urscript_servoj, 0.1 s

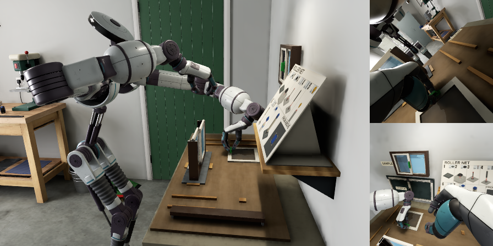R joints 149 78 -110 131 -92 52 -109, 587 -213 436, 4 54 -84, 100 -3 2, 28, tips 21 34 153, 30 82 154, 5 83 154. L joints 101 19 -97 62 118 -104 -144, 708 59 53, -10 -17 -98, 99 -9 -8, 2, tips 21 -45 152, 29 -68 154, 5 -66 155. Torso joints 489. Base. Camera 731 -1445 653, -18 94 -28, 98 17 -4
servoj([2.5985, 1.3587, -1.9209, 2.2822, -1.6139, 0.9044, -1.9033]) # right
rq_move(194) # right
set_thumb([0.021, 0.034, 0.153]) # right
set_index([0.030, 0.082, 0.154]) # right
set_middle([0.005, 0.083, 0.154]) # right
servoj([1.7573, 0.3340, -1.6935, 1.0803, 2.0651, -1.8102, -2.5205]) # left
rq_move(251) # left
set_thumb([0.021, -0.045, 0.152]) # left
set_index([0.029, -0.068, 0.154]) # left
set_middle([0.005, -0.066, 0.155]) # left
set_torso([0.489])
set_base([0.000, 0.000, 0.0000])

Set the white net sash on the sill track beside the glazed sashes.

servoj([2.5986, 1.3582, -1.9208, 2.2824, -1.6143, 0.9046, -1.9025]) # right
rq_move(193) # right
servoj([1.7536, 0.3418, -1.6885, 1.0902, 2.0641, -1.8004, -2.5259]) # left
rq_move(255) # left
set_thumb([0.022, -0.068, 0.143]) # left
set_index([0.029, -0.054, 0.148]) # left
set_middle([0.006, -0.055, 0.149]) # left
set_base([0.000, 0.000, 0.0001])
